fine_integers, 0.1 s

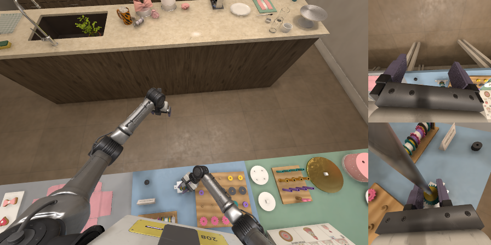R 121 5 99, -64 53 -55, 64 77 0, 31. L 543 202 273, 0 0 -100, 0 -100 0, 94. Base. Camera 215 8 1002, 36 5 -93, 15 -99 0
12148,463,9921,-7389,-20536,-4012,3098,54278,20193,27273,-31411,-2,-6,9400,0,0,0

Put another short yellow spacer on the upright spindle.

12147,464,9622,-7389,-20536,-4011,4598,54254,20186,27258,-31416,-2,1,9400,-2,25,-3
